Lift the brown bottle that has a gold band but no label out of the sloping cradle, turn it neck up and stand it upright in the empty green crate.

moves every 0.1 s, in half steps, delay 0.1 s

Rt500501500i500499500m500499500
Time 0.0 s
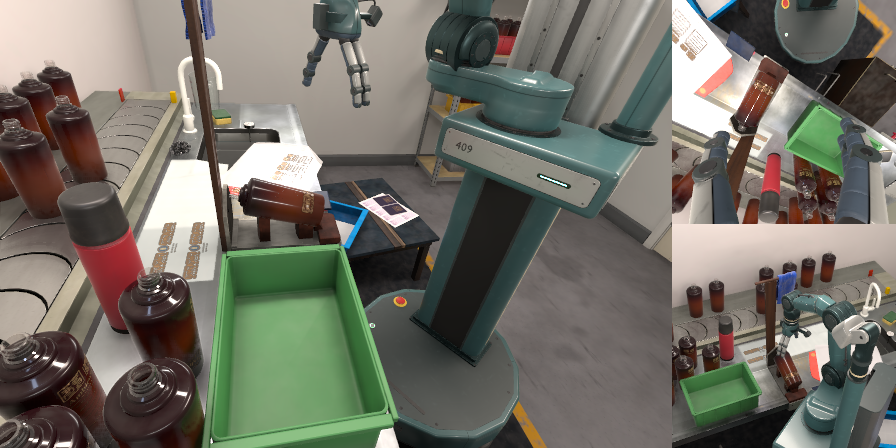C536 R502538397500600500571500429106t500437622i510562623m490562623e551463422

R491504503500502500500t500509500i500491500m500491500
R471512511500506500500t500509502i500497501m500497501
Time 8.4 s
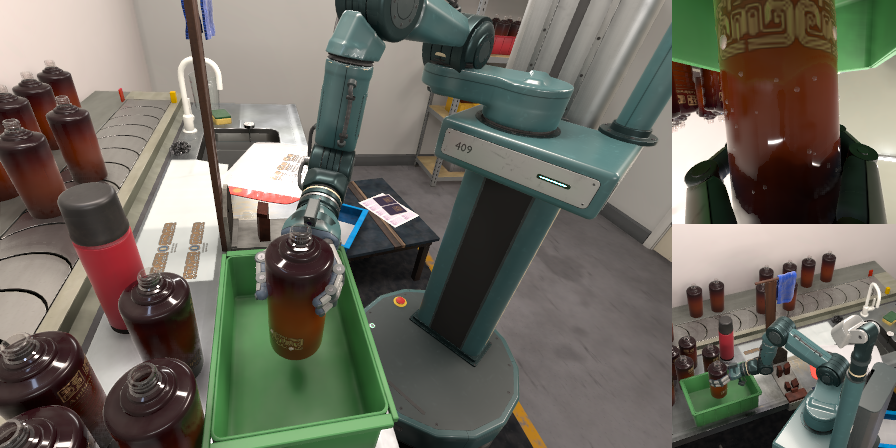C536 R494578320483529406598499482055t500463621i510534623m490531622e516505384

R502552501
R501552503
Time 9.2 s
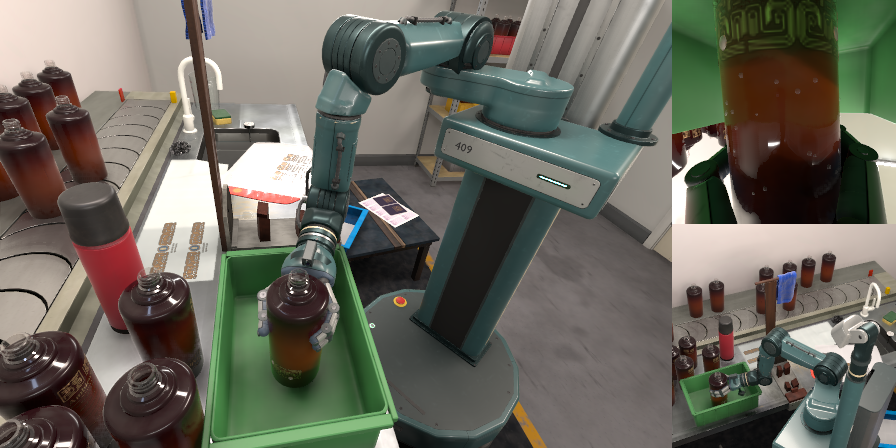C536 R494594320483528406598499482055t500463621i510534623m490531622e512522381

hold
hold
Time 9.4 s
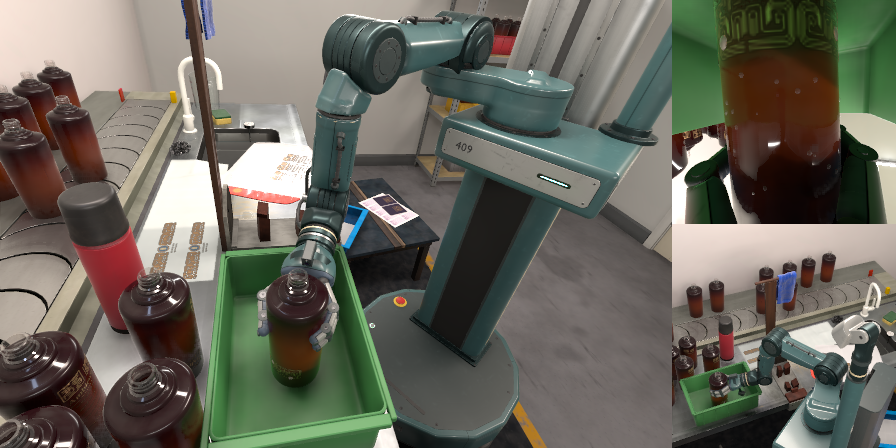C536 R494594320483529406598499482055t500463621i510534623m490531622e512522381

hold
Rt500517498i500483497m500485498
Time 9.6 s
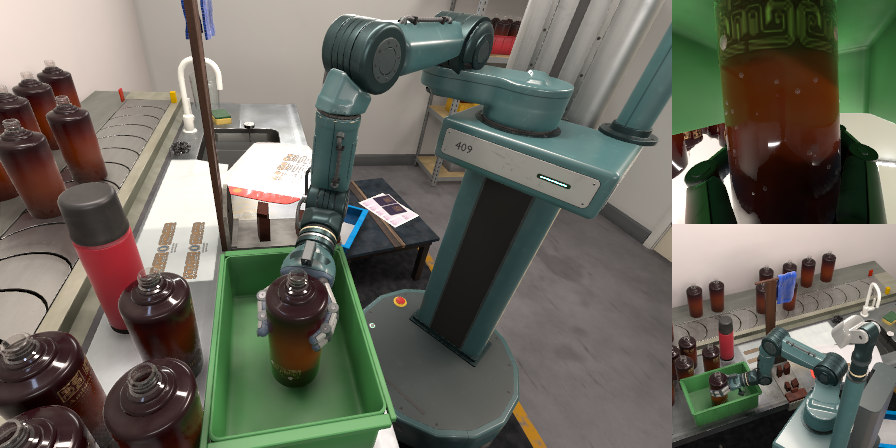C536 R494594320483529406598499482055t500463621i510534623m490531622e512522381

R505502504t500499500i500500501m500499500
Rt500499500i500501500m500501500
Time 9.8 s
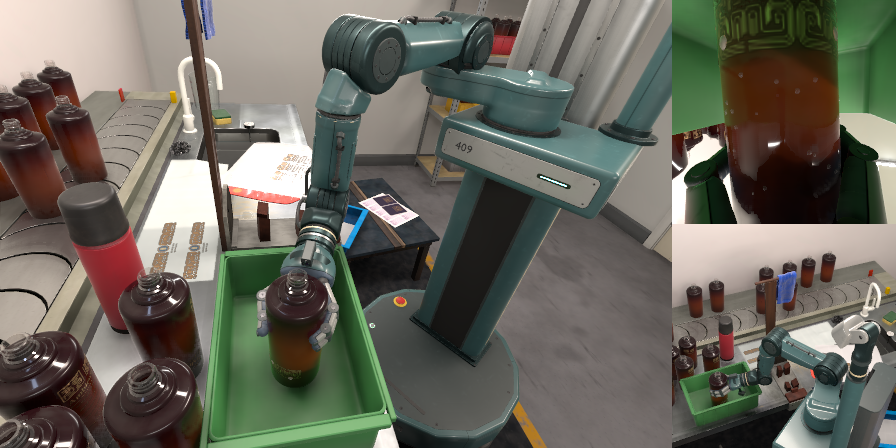C536 R494594320483529406598499482056t500462621i510534623m490532622e512522381

Rt500499500i500503500m500503500
Rt500499500i500503500m500504500
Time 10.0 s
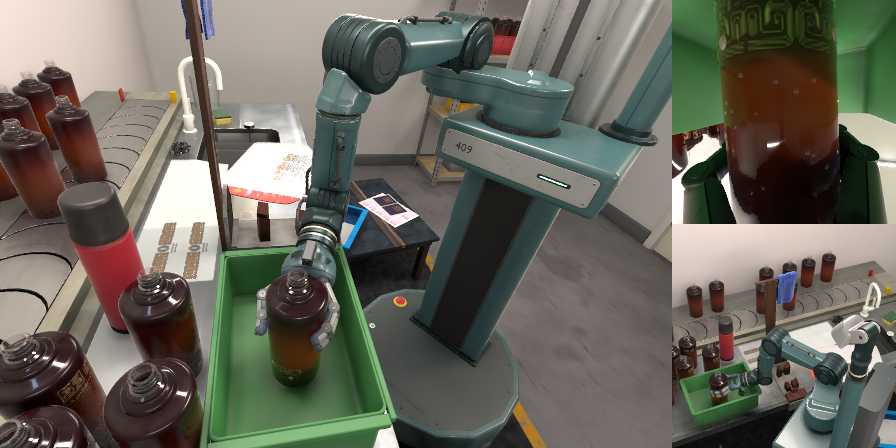C536 R494594320483529406598499482060t500459621i510536623m490533622e512521381

R503498503t500495500i500507500m500510500
R503484505t500485501i500516500m500520500
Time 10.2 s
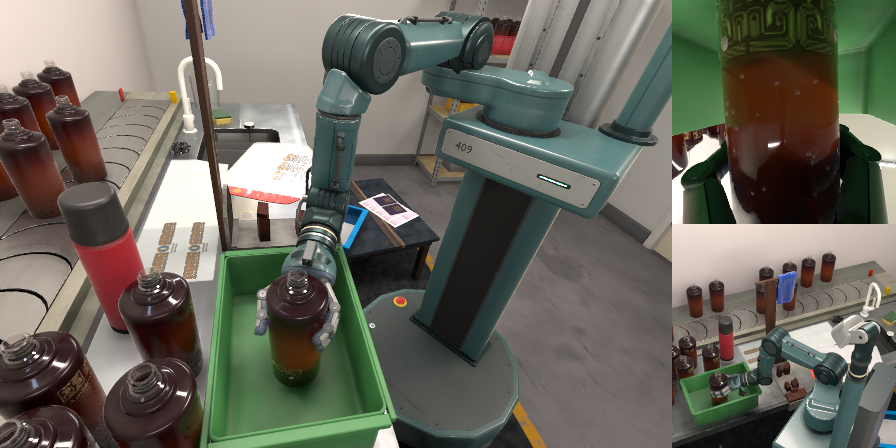C536 R494595320483529406598499482063t500459621i510538623m490535622e512521381

R504466508t500485501m500519500
R504448508t500490500m500512500
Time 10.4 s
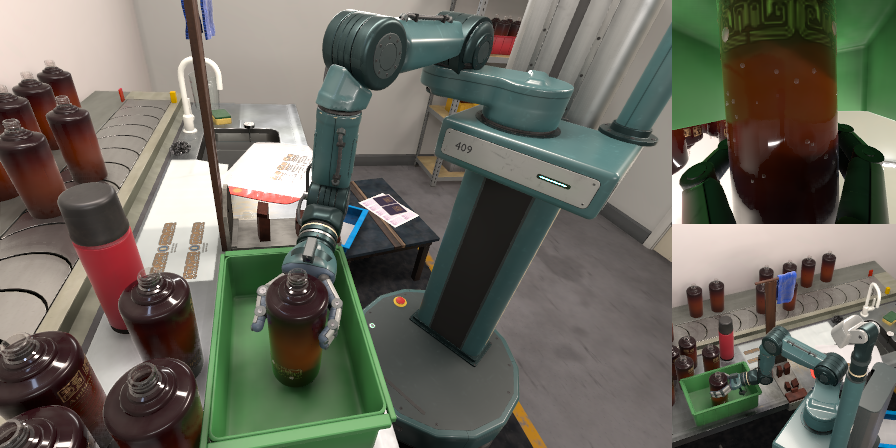C536 R494593321483530406598499482073t500454621i510543623m490542623e512520382

R502436507t500502500i500500499m500499500
R503424511t500496500i500506500m500504500e519430525
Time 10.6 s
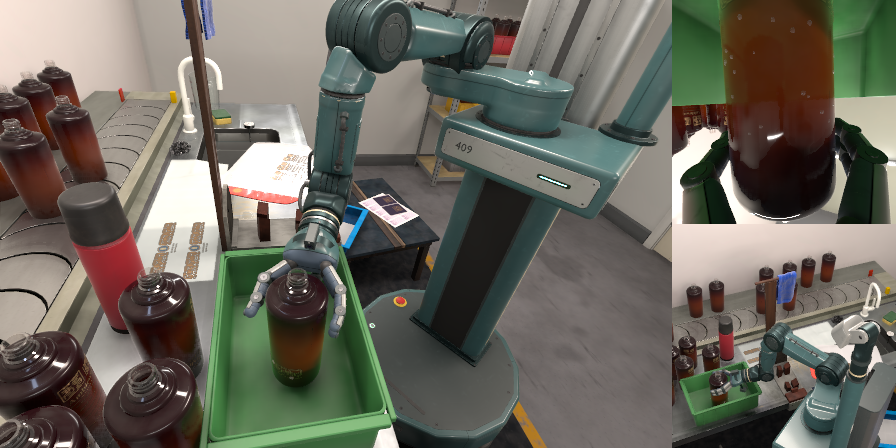C536 R495586322483530406598499482094t500445622i510552623m490554623e513515383

R506414521t500492501i500511500m500510500
R510416541i500511500m500510500
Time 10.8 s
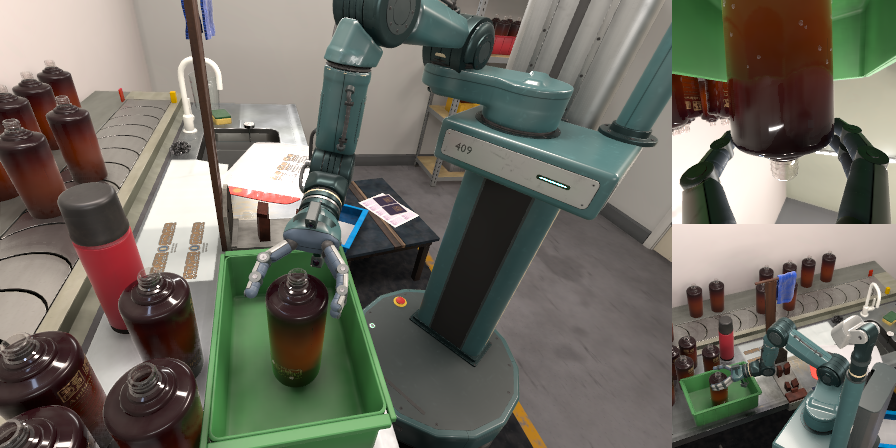C536 R495578323483530406598499482094t500445622i510554623m490554623e515507385

R511428556t500494500m500506500
R513448568
